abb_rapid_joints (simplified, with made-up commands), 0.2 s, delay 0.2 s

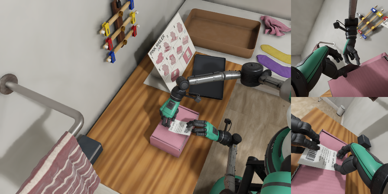R joints 71 31 -72 73 97 -62 -47, 553 -53 94, -1 1 -100, 18 98 1, 26, tips 18 27 124, 23 68 125, 6 68 125, -10 41 64, -22 40 58. L joints 31 3 -83 83 -83 -99 95, 448 -55 118, 91 29 -29, -27 -12 -96, 29, tips 15 -21 124, 24 -65 126, 6 -65 125, -10 -41 65, -22 -40 58. Torso joints 295. Base. Camera 290 599 1195, 32 -53 -79, -87 -48 -4
T_ROB_R: MoveAbsJ [71.4,30.8,-72.4,73.0,96.7,-62.1,-47.0], v10, fine, tool0;
T_ROB_R: g_MoveTo 25.7;
T_ROB_R: Set_thumb [17.6,27.0,123.7];
T_ROB_R: Set_index [23.4,67.8,125.0];
T_ROB_R: Set_middle [6.2,67.7,124.7];
T_ROB_R: Set_ring [-9.7,40.8,64.5];
T_ROB_R: Set_little [-21.5,39.6,58.1];
T_ROB_L: MoveAbsJ [30.5,2.7,-82.8,82.5,-82.7,-99.4,94.9], v10, fine, tool0;
T_ROB_L: g_MoveTo 29.3;
T_ROB_L: Set_thumb [15.4,-20.9,123.9];
T_ROB_L: Set_index [23.9,-65.4,125.7];
T_ROB_L: Set_middle [6.5,-65.0,125.4];
T_ROB_L: Set_ring [-9.9,-40.7,65.2];
T_ROB_L: Set_little [-21.7,-39.8,58.3];
Set_torso [294.8];
Set_base [0.0,0.0,0.0];

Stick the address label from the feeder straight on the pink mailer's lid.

T_ROB_R: MoveAbsJ [70.9,30.5,-72.5,71.9,96.6,-61.8,-47.9], v30, fine, tool0;
T_ROB_R: g_MoveTo 30.7;
T_ROB_R: Set_thumb [14.3,23.1,124.7];
T_ROB_R: Set_index [23.4,68.6,125.3];
T_ROB_R: Set_middle [6.2,69.9,125.6];
T_ROB_R: Set_ring [-9.7,39.8,66.5];
T_ROB_R: Set_little [-21.5,39.6,59.1];
T_ROB_L: MoveAbsJ [31.8,16.4,-81.5,104.7,-74.8,-93.2,85.3], v500, fine, tool0;
T_ROB_L: g_MoveTo 26.0;
T_ROB_L: Set_thumb [11.8,-25.0,123.8];
T_ROB_L: Set_index [23.6,-65.4,125.0];
T_ROB_L: Set_ring [-9.9,-39.8,66.0];
T_ROB_L: Set_little [-21.6,-38.8,59.6];
Set_base [0.0,-0.2,0.0];
